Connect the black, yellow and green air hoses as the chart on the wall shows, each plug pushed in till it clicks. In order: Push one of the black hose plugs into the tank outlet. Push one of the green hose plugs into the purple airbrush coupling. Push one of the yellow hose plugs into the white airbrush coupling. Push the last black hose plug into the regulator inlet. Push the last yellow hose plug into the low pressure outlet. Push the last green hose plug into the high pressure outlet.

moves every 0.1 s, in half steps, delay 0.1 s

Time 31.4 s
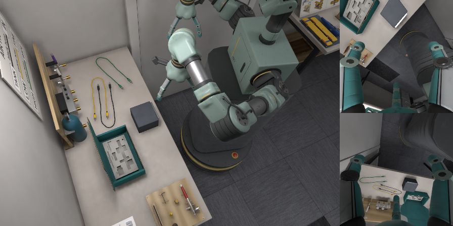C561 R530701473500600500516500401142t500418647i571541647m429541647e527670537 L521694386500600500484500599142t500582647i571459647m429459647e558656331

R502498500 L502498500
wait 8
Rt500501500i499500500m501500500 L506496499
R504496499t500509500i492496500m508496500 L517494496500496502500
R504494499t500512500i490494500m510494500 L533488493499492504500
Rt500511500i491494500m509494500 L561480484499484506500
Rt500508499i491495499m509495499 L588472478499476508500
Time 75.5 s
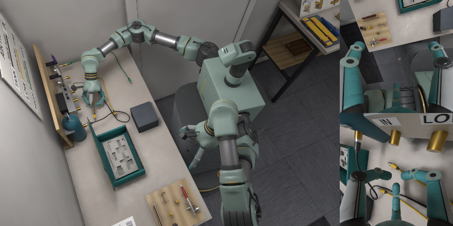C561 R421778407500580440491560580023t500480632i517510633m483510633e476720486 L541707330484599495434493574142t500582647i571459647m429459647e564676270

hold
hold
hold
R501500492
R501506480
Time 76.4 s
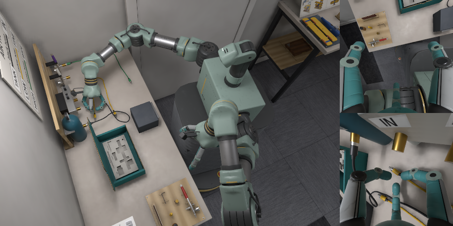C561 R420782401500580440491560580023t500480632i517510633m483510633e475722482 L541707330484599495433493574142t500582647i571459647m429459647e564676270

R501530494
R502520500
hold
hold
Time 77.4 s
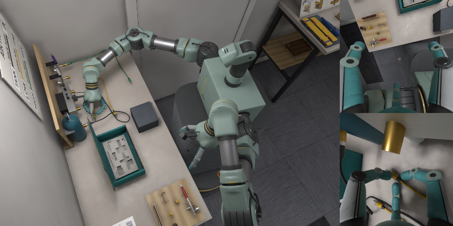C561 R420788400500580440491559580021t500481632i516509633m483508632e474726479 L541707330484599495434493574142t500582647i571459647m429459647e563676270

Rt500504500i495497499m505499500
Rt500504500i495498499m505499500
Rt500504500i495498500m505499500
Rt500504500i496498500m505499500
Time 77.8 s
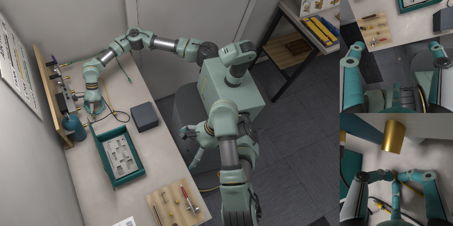C561 R420788400500580440491559580009t500487632i510506632m489505632e474726479 L541707330484599495433493574142t500582647i571459647m429459647e563676270

Rt500501499i498499498m503500498
Rt500504497i492496493m508497494
Rt500507495i487493488m513494489
R502496502t500508495i485492487m515493488
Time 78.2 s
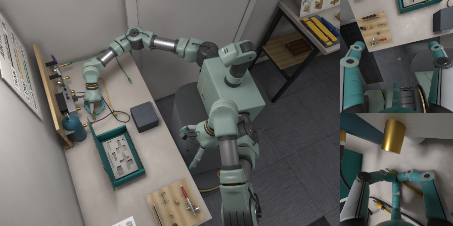C561 R420788400500580440491560580006t500490631i510505633m490505633e474726479 L541707330484599495434493574142t500582647i571459647m429459647e563676270

R501490504t500506497
R503476510t500506497i486493489
R501458518
R498442530
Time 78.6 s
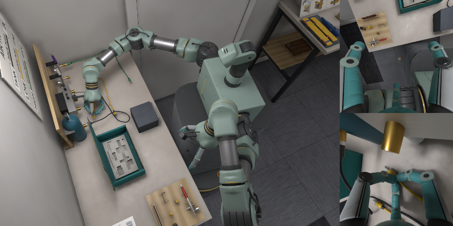C561 R420788400500580440491560580002t500493629i509503632m491503632e474725480 L541707330484599495433493574142t500582647i571459647m429459647e564676270

R492432541t500506497
R492434543
R493446537
R496462526
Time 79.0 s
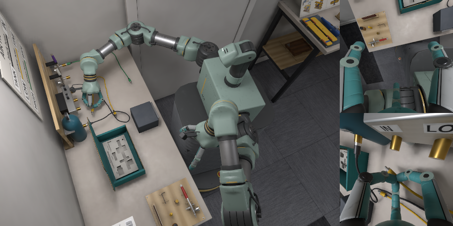C561 R419777406499580440491560580001t500493629i509503632m491503632e475720484 L541707330484599495434493574142t500582647i571459647m429459647e564676270

R498480514
hold
Rt500506496i485493488m515493489
hold
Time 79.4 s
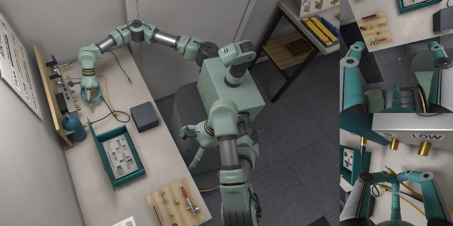C561 R418773410499580440491560580001t500493629i509503632m491503632e476718486 L541707330484599495434493574142t500582647i571459647m429459647e564676270

hold
Rt500507496
R503490505
R504480515500502500500
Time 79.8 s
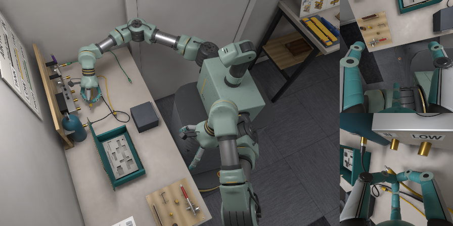C561 R418773410499580440491560580001t500493630i509503633m491503633e476718486 L541707330484599495434493574142t500582647i571459647m429459647e564676270

R504458533500506500500i484493488m515493488
R505436553500512500500
R504414569500516500500
R507402580500520500500i484492487m516493487
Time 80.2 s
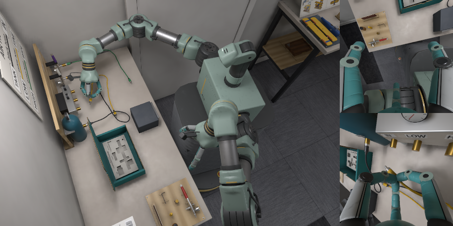C561 R418767414498580440493560580001t500494630i508503633m491503633e478715490 L541707330484599495434493574142t500582647i571459647m429459647e564676270

R507394582500524498500
R507394584500528498500e541446552
R507394584500530498500t500508495
R506394586500530498500
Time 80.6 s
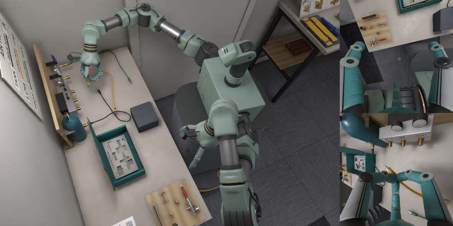C561 R418748430489580441506560580001t500494630i509503633m491503633e484707500 L541707330484599495434493574142t500582647i571459647m429459647e564676270

R506392586498532498500
R506392586498534498500
R506394586498534498500
R507394584500536498500
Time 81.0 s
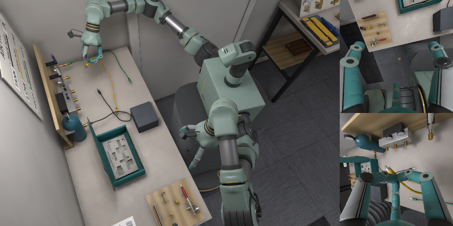C561 R419730445478580444522560577001t500494630i508504633m491504633e492699508 L541707330484599495434493574142t500582647i571459647m429459647e564676270

R507394584500536498500
R507392584500536498500
R505408579500536498500
R500434571500538498500
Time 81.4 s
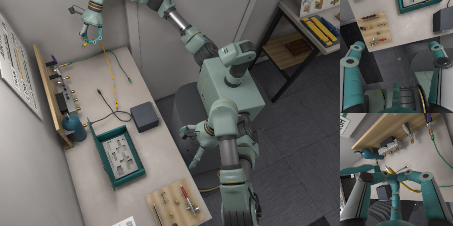C561 R419713459468580449539560570001t500494630i508504633m491504633e499693512 L541707330484599495434493574142t500582647i571459647m429459647e564676270

R496486544500538498500
R490542503498536500500
R487588466498534500500e502536516
R485610445498534500500
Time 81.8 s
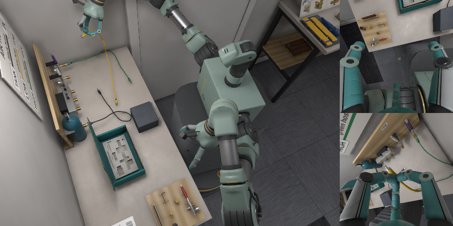C561 R417712466458580457554560559001t500494630i508504634m491504633e502691515 L541707330484599495434493574142t500582647i571459647m429459647e564676270

R488614440498532500500
R488616438498532500500
R488614438498530500500
R488616438498528500500
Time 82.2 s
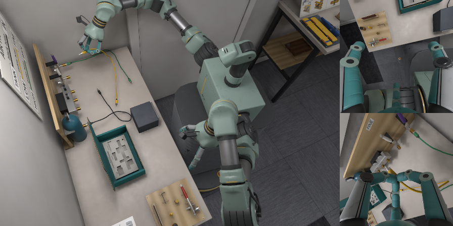C561 R414732456451580466564560547001t500494630i508504634m491504633e501698516 L541707330484599495433493574142t500582647i571459647m429459647e564676270

R488616440498524500500
R486618443498522500500
R475614462498518500500e457534462
R456606494
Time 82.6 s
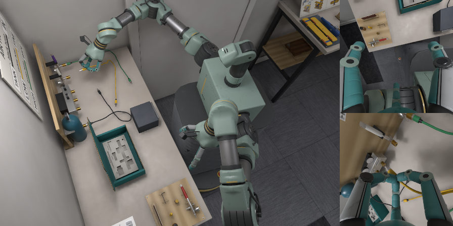C561 R411753446447580472571560537001t500494630i508504634m491504633e495704512 L541707330484599495434493574142t500582647i571459647m429459647e564676270

R442588522500506500500
R437566544
R444542543500502502500
R457522530
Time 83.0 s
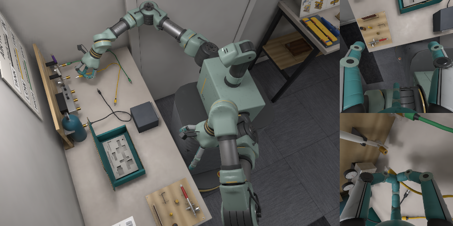C561 R401768450446580474573559534001t500494630i508504634m491504633e489710508 L541707330484599495434493574142t500582647i571459647m429459647e564676270

R474508515
R487500504
hold
hold
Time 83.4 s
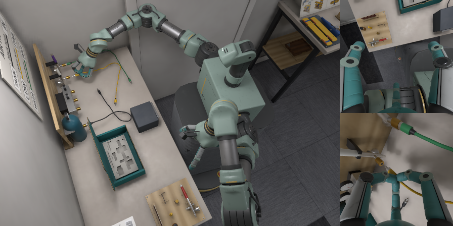C561 R396770453446580474572560534001t500494630i508504634m491504633e488713506 L541707330484599495434493574142t500582647i571459647m429459647e564676270

hold
hold
hold
hold
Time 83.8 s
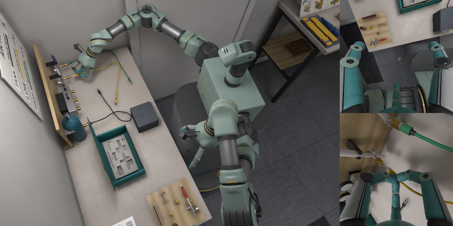C561 R396770453445580474572560534001t500494630i508504634m491504633e488713506 L541707330484599495434493574142t500582647i571459647m429459647e564676270

hold
hold
hold
hold
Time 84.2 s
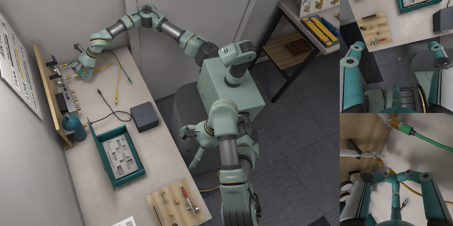C561 R396770453445580474572560534001t500494630i508504634m491504633e488713506 L541707330484599495434493574142t500582647i571459647m429459647e564676270

hold
hold
R500496498500500502500
R497494495497500506500
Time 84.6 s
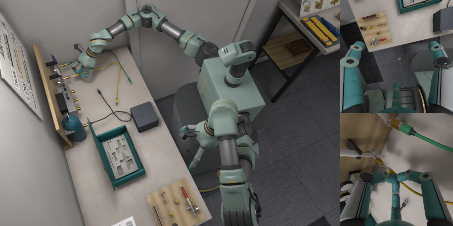C561 R396770453445580474572560534001t500494630i508504634m491504633e488713506 L541707330484599495434493574142t500582647i571459647m429459647e564676270

R495494493
R493496493
R493496495
R493496495
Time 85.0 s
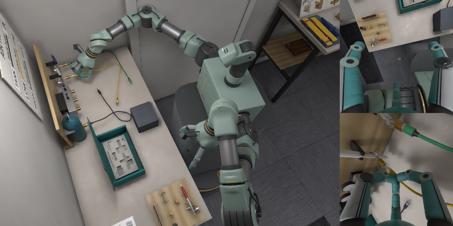C561 R395770452444578473571562533001t500494630i508504634m491504633e487713505 L541707330484599495434493574142t500582647i571459647m429459647e564676270

R493496493
R491494491
R487494490
R486492488
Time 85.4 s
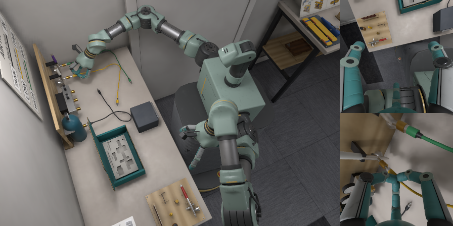C561 R394770451444578473571562533001t500494630i508504634m491504633e486713504 L541707330484599495434493574142t500582647i571459647m429459647e563676270

hold
R491494491
hold
hold
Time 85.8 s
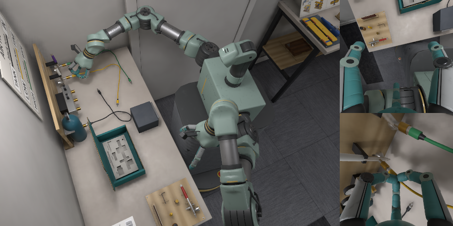C561 R392770450444579474571562533001t500495630i508505634m491505633e485713502 L541707330484599495434493574142t500582647i571459647m429459647e563676270

hold
hold
hold
hold
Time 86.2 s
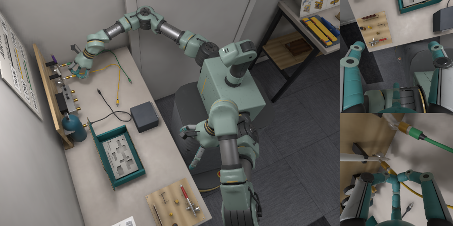C561 R392770450444579474571562533001t500495630i508505634m491505633e485713502 L541707330484599495434493574142t500582647i571459647m429459647e563676270

hold
hold
hold
hold
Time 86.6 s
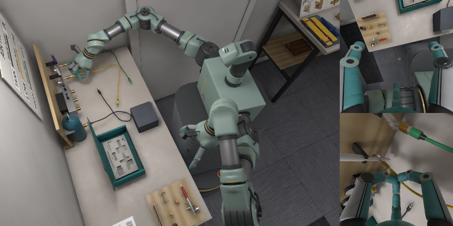C561 R392770450444579474571562533001t500495630i508505634m491505633e485713502 L541707330484599495434493574142t500582647i571459647m429459647e563676270

hold
hold
hold
hold
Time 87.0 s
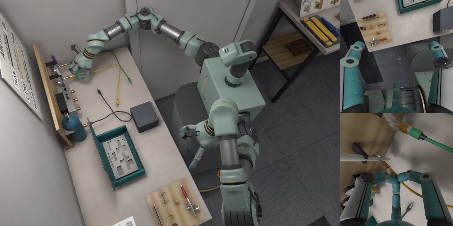C561 R392770450444579474571562533001t500495630i508505634m491505633e485713502 L541707330484599495434493574142t500582647i571459647m429459647e563676270

hold
R491494491
R488496488
R484496486
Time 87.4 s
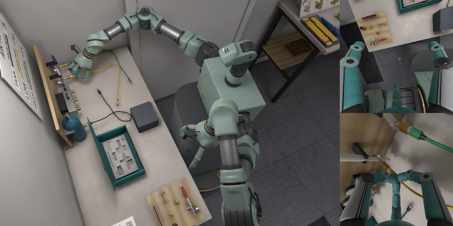C561 R392770450444579474571562533001t500496630i508505634m491505633e485713502 L541707330484599495434493574142t500582647i571459647m429459647e563676270

R480494483
R478492483i484489486
R478492483
hold
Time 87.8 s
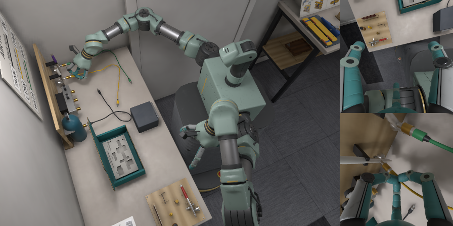C561 R391770449444579474572561533001t500497629i508507633m491506633e484714500 L541707330484598495434493574142t500582647i571459647m429459647e563676270

Rt500505497
R493494491
R499496496
R506496501
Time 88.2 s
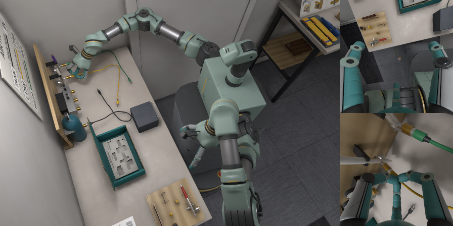C561 R390770449444579474572562533001t500497629i508507633m491507633e483714499 L541707330484598495434493574142t500582647i571459647m429459647e563676270

R512498504
R514498504
R514496504
hold
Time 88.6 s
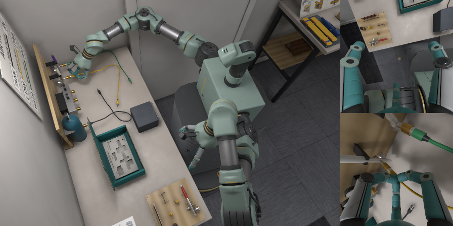C561 R391770450444578473571562533001t500495630i508505634m491505634e485714502 L540707330484599495433493574142t500582647i571459647m429459647e564676270

hold
hold
hold
hold
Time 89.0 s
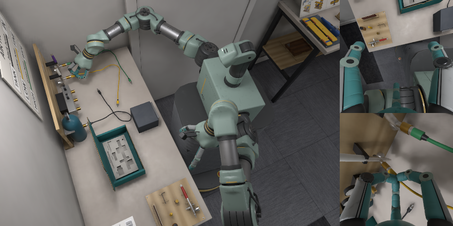C561 R392770450444578473571563533000t500495630i509504634m491504634e485714502 L541707330484599495433493574142t500582647i571459647m429459647e564676270

hold
Rt500506496i485493488m515493488
Rt500498499i494498493m506498493
Rt500489502i504504498m496504498
Rt500486503i508506499m492506499
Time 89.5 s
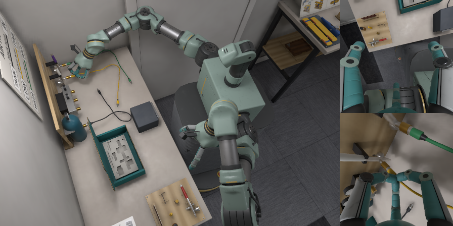C561 R392770450444578473571562533001t500493630i509503633m491503633e485714503 L541707330484599495434493574142t500582647i571459647m429459647e564676270

Rt500489503i510507501m491507501
Rt500495501i507504501m494504501
Ri503502501
hold
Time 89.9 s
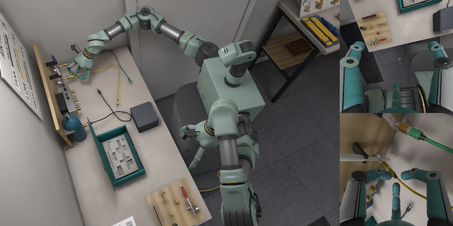C561 R392770450444578473571562533023t500481633i517510633m483510633e486713503 L541707330484599495434493574142t500582647i571459647m429459647e564676270

R504492501i499500500
R510484503
R520464505
R533444507
R547436498500506500500
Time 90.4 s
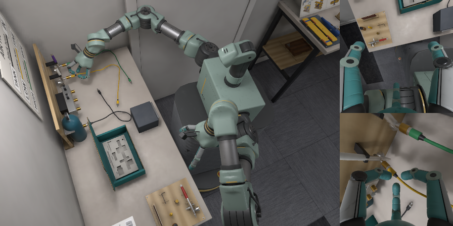C561 R393768451444578473571562533023t500480633i517510633m483510632e486713504 L541707330484599495434493574142t500582647i571459647m429459647e564676270

R555446485500518498500
R557464470500532498500
R550482461503540496500e491468481
R544492460502546498500e480468467
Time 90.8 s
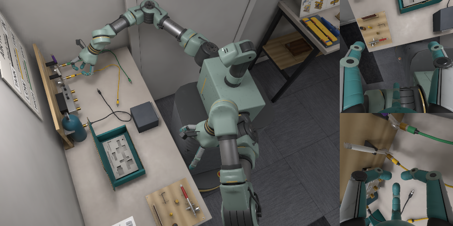C561 R401759449442578478574562527023t500480633i517510633m483510632e490707507 L541707330484599495434493574142t500582647i571459647m429459647e564676270

R538496461500548498500
R537498465500548498500
R535500466499548496500
R533500468501548496500
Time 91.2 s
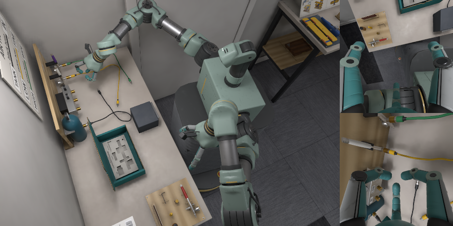C561 R408758443439579495579561506023t500480633i517510633m483510632e487702502 L541707330484599495433493574142t500582647i571459647m429459647e563676270

R533500468501548496500
R533502468501548496500
R532502470498548498500
R532504470498548498500
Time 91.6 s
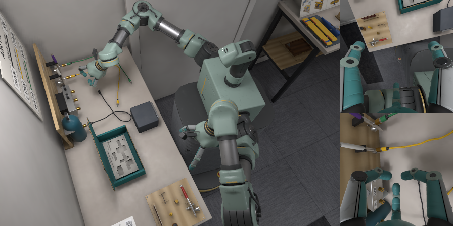C561 R413759439442580510579559486023t500480633i517510633m483510632e482699492 L541707330484599495434493574142t500582647i571459647m429459647e563676270

R532506472498548498500
R532508470501548496500
R532512470501548496500
R533514468499548496500
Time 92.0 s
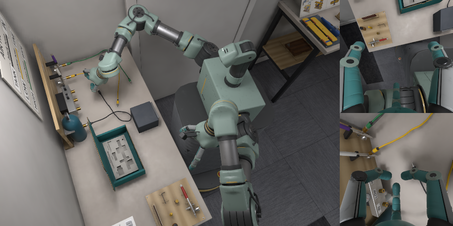C561 R419760434449582527572558461023t500480633i517510633m483510632e477697481 L541707330484599495434493574142t500582647i571459647m429459647e563676270

R535518468498548498500
R535526468498546498500
R537538469498546498500
R527552480498538498500
